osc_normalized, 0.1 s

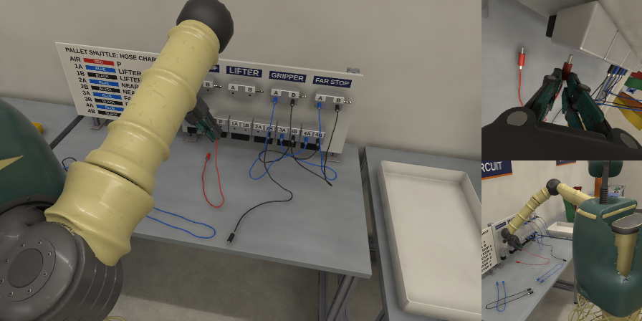R 793 113 910, 30 -53 -79, 34 -71 61, 13. Base. Camera 3 -553 1665, 63 43 -65, 59 -81 3

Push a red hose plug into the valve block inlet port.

[0.021, 0.008, 0.000, 0.000, 0.000, 0.000, 1.00, 0.000, 0.000, 0.000]
